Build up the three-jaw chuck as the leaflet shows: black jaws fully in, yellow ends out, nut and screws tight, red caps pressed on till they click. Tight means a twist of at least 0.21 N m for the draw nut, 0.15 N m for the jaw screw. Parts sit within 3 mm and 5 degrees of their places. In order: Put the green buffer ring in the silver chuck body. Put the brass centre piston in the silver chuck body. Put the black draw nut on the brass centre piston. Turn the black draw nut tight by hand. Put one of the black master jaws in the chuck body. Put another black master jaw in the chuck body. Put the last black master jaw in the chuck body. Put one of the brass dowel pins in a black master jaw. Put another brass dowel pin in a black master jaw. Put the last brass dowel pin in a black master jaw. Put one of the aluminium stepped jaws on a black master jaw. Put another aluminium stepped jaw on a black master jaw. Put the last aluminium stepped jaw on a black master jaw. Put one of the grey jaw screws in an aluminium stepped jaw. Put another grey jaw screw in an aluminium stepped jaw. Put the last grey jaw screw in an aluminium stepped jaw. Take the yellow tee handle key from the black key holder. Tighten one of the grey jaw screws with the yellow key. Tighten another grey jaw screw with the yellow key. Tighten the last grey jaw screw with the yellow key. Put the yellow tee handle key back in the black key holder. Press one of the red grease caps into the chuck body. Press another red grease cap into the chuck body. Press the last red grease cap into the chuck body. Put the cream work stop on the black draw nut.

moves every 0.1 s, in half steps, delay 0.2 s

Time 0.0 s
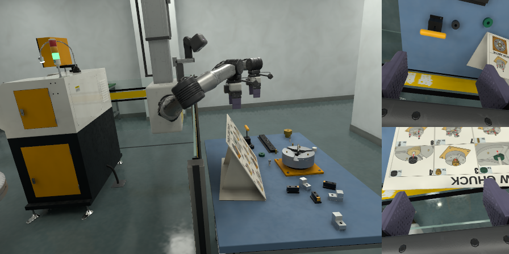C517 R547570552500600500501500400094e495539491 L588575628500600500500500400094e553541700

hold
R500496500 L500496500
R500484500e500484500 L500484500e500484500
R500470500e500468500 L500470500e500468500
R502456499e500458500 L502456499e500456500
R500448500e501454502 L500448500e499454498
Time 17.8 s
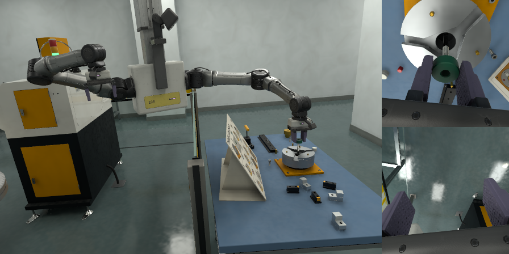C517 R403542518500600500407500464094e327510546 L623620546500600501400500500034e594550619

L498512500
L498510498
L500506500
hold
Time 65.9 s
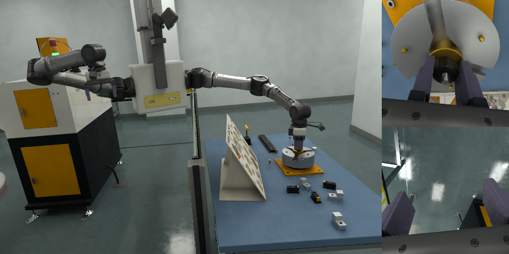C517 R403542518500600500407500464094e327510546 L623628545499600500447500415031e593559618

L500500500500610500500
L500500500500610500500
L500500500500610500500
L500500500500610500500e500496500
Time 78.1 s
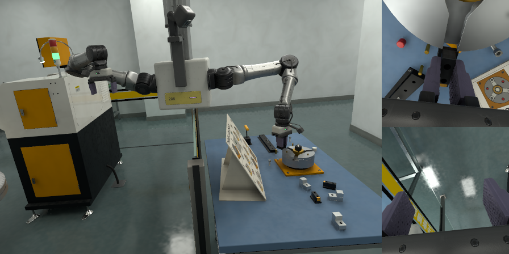C517 R393542553500600500401500514094e340510614 L610633568500600500413500450016e636536626

L502498499
L503498496
L505500493
L506500490
L506498490
L507498487
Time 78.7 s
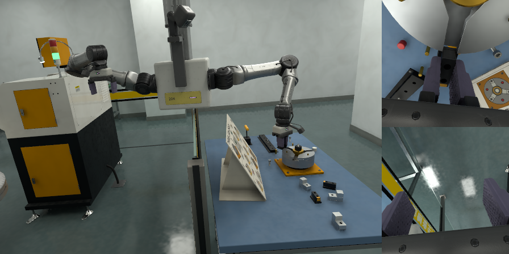C517 R393542553500600500401500514094e340510614 L610633567500600500413500450016e636536626

L509498484
L511498478
L503498496499500498500
L503498496
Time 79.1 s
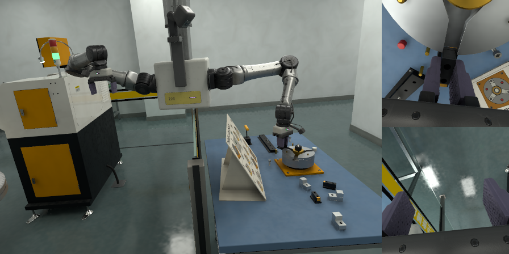C517 R393542554500600500401500514094e340510614 L610633567499600502414500450016e636536625

L497500506500500500500
hold
L500498500
hold
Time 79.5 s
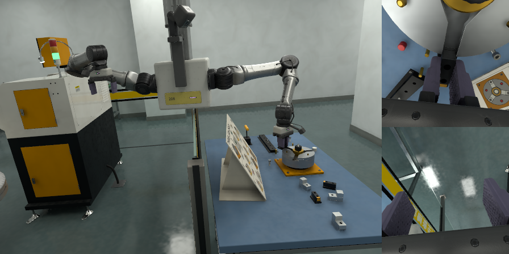C517 R393542554500600500401500514094e340510614 L611633566500600501413500450016e636536625

L501498497
L502500495
L506500490
L508498489
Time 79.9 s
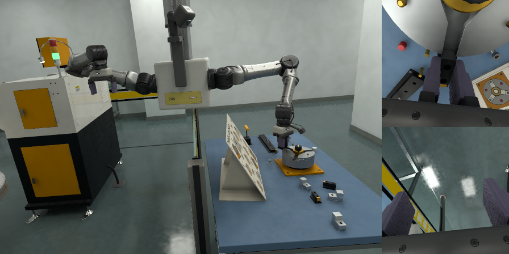C517 R393542553500600500401500514094e340510614 L611633566500600501413500450016e636536625

L506498490
L506500490499500498500
L506500490
L505498488
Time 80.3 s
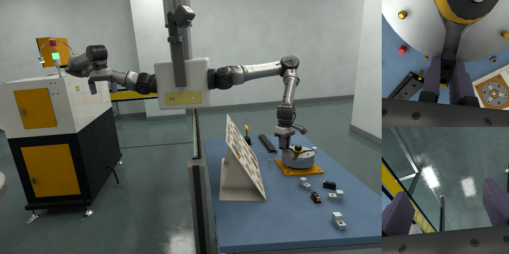C517 R393542553500600500401500514094e340510614 L612633564500600501413500450016e636537624

L506498490
L506498490
L506498490
L506498490
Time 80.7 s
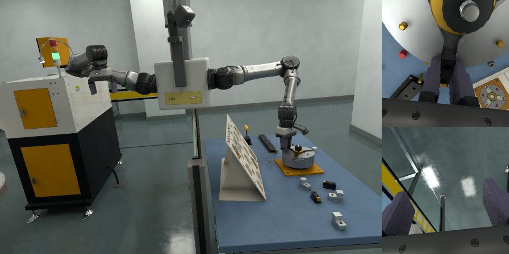C517 R393542553500600500401500514094e340510614 L613633561500600500413501450016e636537622

L508498489
L508498489
L506498490
L506498490
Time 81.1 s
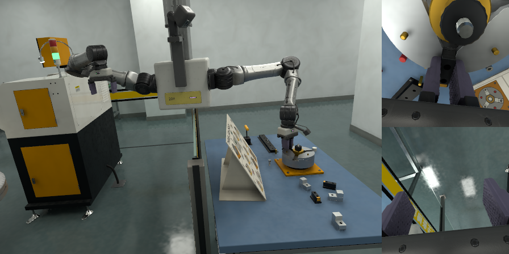C517 R393542553500600500401500514094e340510614 L615633559500600500413500450016e636538621

L507498487
L507498487
L506498490
L506498490
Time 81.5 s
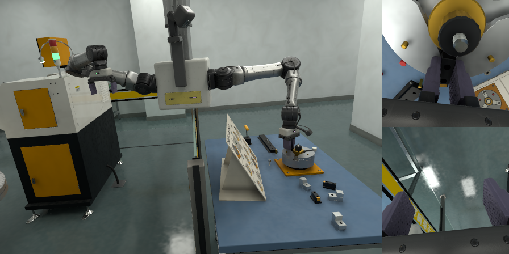C517 R393542553500600500401500514094e340510614 L616633557500600500413501450016e636538619

hold
hold
hold
L503500496498500501516
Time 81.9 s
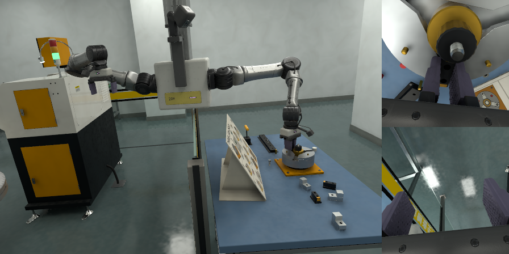C517 R393542553500600500401500514094e340510614 L616633556500600501413501450016e636539619

hold
L503500496500500500500
hold
hold
hold
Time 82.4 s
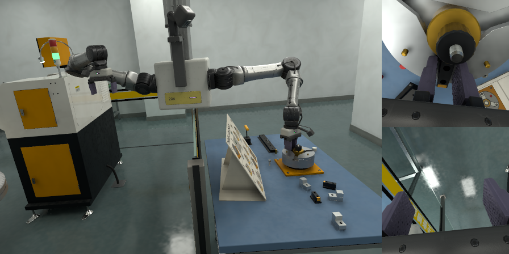C517 R393542553500600500401500514094e340510614 L617633555500600500413500450028e636539619

hold
hold
L501474502
L500446500
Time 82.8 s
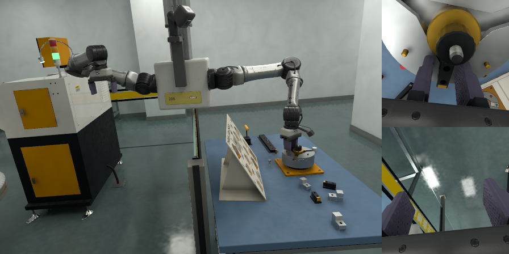C517 R393542553500600500401500514094e340510614 L617633555500600500413500450032e636539618

L504426491500498500500e496492531
L506424477500496500500e498498522
L512446451500492500500e501508486
L521478428500486500500e505518450
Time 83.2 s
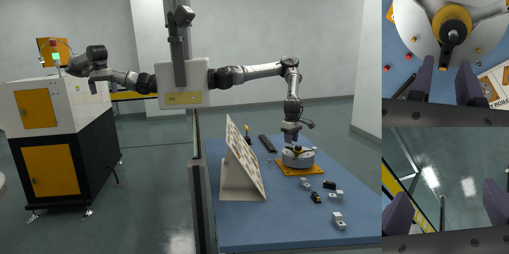C517 R393542553500600500401500514094e340510614 L617621554500600500414500449032e636537623

L527506406500482500500e504524423
L529522396500480500500e501530404
L529532392500478500500
L531532388499476498500
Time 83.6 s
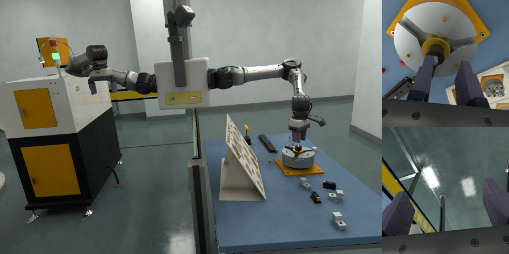C517 R393542553500600500401500514094e340510614 L622618538500600500420500440032e637540615

L531534388499478498500
L531534388499478498500
L530532394499480498500
L527534406497482499500
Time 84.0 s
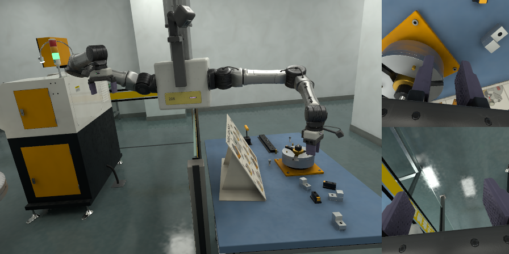C517 R393542553500600500401500514094e340510614 L628625515500600501431500428032e634547593

L521548428497486499500
L514564450499490498500
L507566474499494498500e471526454
L504558491
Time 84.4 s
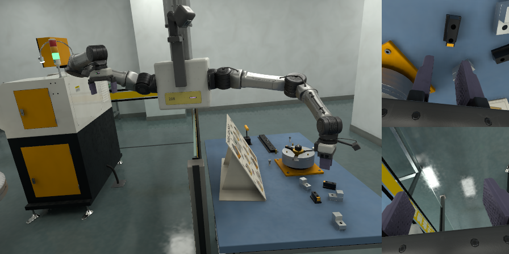C517 R393542553500600500401500514094e340510614 L634635496500600501441500420032e625557570

L504534500
L501514502500500500500
hold
hold
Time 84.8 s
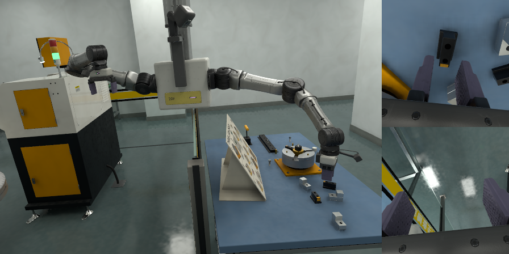C517 R393542553500600500401500514094e340510614 L634643495500600500441500419032e622560567

L507514496500496500500
L514528493500492500500
L511534492
L506530494
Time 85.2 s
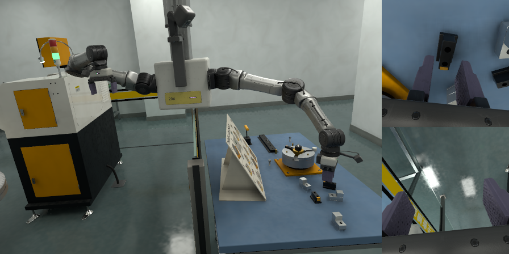C517 R393542553500600500401500514094e340510614 L636646494500600500444500417032e620562565

L504518498
L502506499
hold
L500500500500498500500
